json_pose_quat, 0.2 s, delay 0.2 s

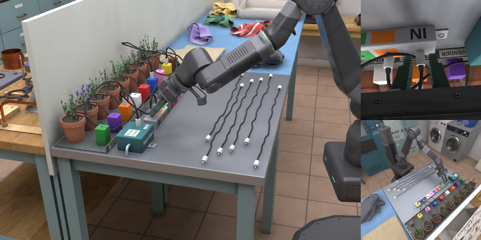R 750 20 56, 65 -13 -75, 21 98 0, 23. Base. Camera 535 1300 640, 9 -90 -43, -100 -9 -3
{"arm": {"position": [0.750, 0.020, 0.056], "rotation": [0.353, 0.098, 0.930, -0.036], "gripper": 0.023}, "base": [0.000, 0.000, 0.000]}

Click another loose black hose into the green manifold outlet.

{"arm": {"position": [0.708, 0.029, 0.100], "rotation": [0.303, 0.175, 0.937, 0.004]}}
